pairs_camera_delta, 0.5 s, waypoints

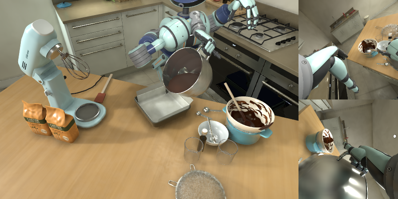R 235 -177 930, -34 94 -8, 69 20 -69, 0, tips 69 95 77, 23 47 56, 5 45 53, -13 43 52. L 414 -351 958, 3 74 67, -54 -55 64, 96, tips 15 12 123, 21 -106 124, 4 -106 125, -13 -107 122. Camera 780, -3 -75 -66

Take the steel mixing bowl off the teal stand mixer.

R: position x=-8 y=-12 z=+8 rotation rx=+1.1 ry=+4.5 rz=+2.6 grip=+1 thumb thumb_x=-5 thumb_y=+0 thumb_z=+2 index index_x=+0 index_y=+2 index_z=+0 middle middle_x=+0 middle_y=+3 middle_z=-1 ring ring_x=+0 ring_y=+3 ring_z=-1 | L: position x=-1 y=-2 z=+1 rotation rx=-0.1 ry=+0.0 rz=+0.0
